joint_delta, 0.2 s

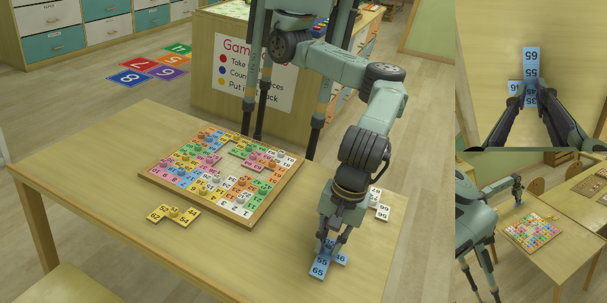R joints -56 92 89 67 88 92 -2, 814 246 30, 0 0 -100, -16 -99 0, 19. Torso joints 552. Base. Camera 1390 178 603, -79 -24 -56, -34 94 8

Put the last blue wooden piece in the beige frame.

R501512492497492512506492 B500500500
